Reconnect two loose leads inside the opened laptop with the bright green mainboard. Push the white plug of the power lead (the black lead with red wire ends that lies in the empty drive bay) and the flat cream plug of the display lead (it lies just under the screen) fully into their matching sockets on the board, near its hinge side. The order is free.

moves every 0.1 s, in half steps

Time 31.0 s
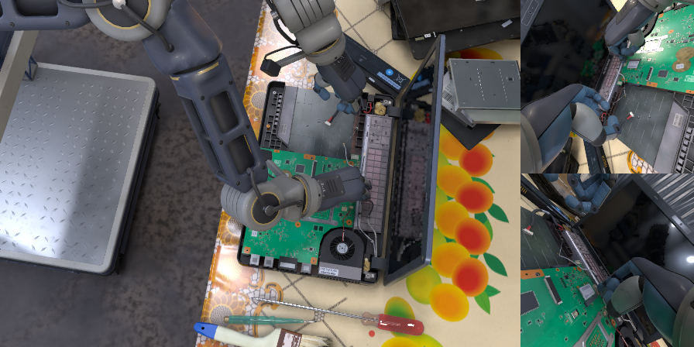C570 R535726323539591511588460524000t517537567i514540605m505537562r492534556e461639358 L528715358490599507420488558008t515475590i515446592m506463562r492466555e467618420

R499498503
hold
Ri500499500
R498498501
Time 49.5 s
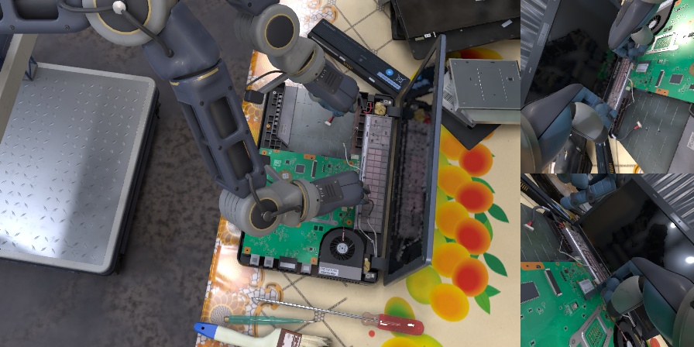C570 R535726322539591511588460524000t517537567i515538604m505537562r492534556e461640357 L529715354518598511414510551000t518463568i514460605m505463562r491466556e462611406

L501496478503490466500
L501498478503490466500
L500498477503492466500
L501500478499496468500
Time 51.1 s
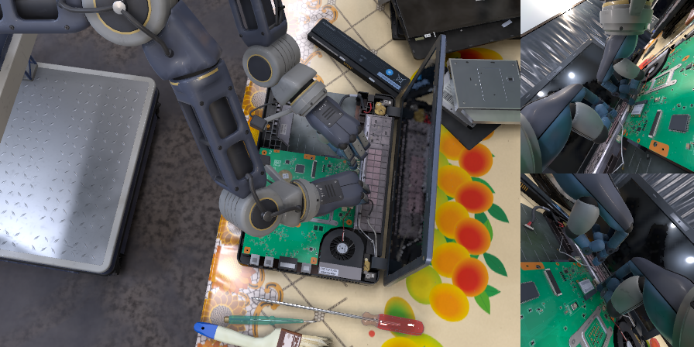C570 R535726322539591511588460524000t517537567i515538604m505537562r492534556e461639357 L536722333544580459449560562000t518463568i514460605m505463562r491466556e473643420

L508512481492530507500
L506510487494522506500
L503506493498516504500
L501502497
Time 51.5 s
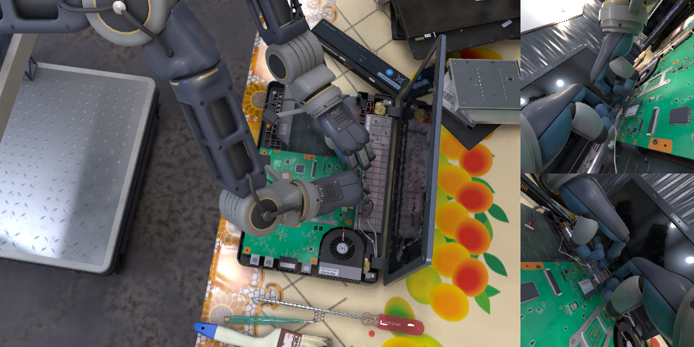C570 R535726322539591511588460524000t517537567i515538604m505537562r492534556e461639357 L537724330533580450456560567000t518463568i514460605m505463562r491466556e473655426

hold
hold
L497496499
hold
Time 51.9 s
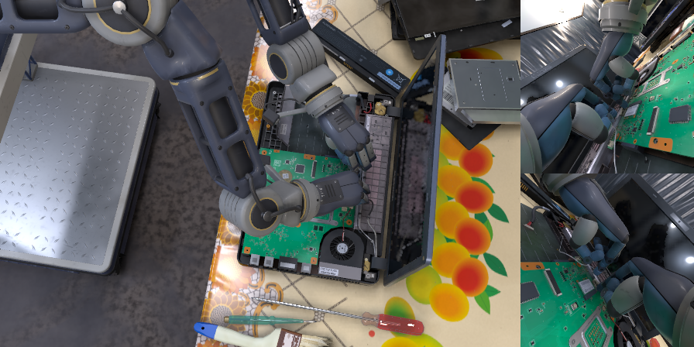C570 R535726322539591511588460524000t517537567i515538604m505537562r492534556e461639357 L537724330533580450456560567000t518463568i514460605m505463562r491466556e473656426

hold
hold
L496496500
hold
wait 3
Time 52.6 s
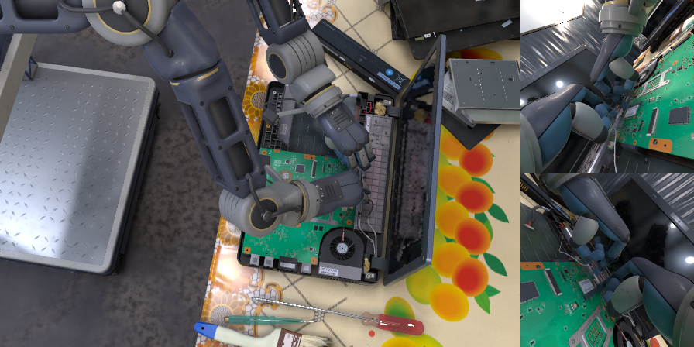C570 R535726322539591511588460524000t517537567i515538604m505537562r492534556e461639357 L536724330533580450456560567000t518463568i514460605m505463562r491466556e473655426

L500504500
L500508500
L499508498
L498504497
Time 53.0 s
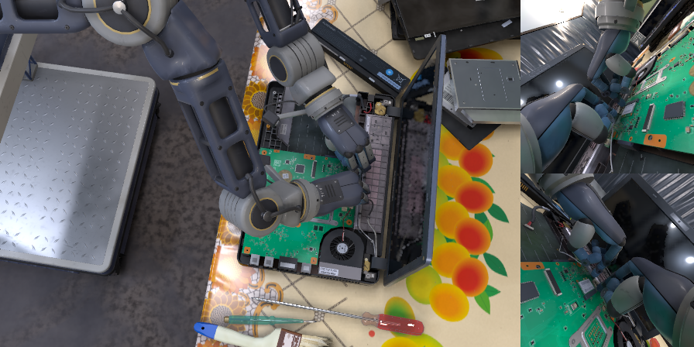C570 R535726322539591511588460524000t517537567i515538604m505537562r492534556e461639357 L537726330533580450456560567000t518463568i514460605m505463562r491466556e473657426

L498502497
hold
L498498497
hold
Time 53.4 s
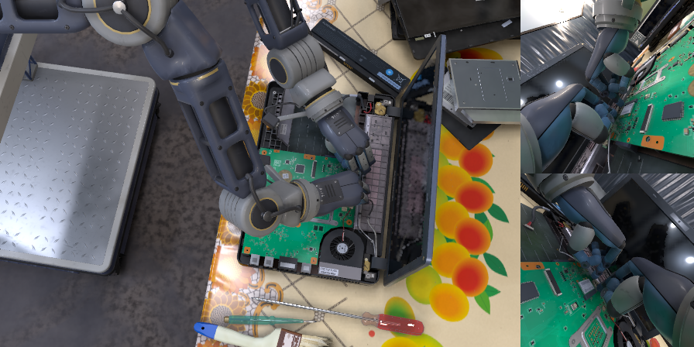C570 R535726322539591511588460524000t517537567i515538604m505537562r492534556e461639357 L537726329533580450456560567000t518463568i514460605m505463562r491466556e472658425

L496498498i500501500
hold
hold
hold
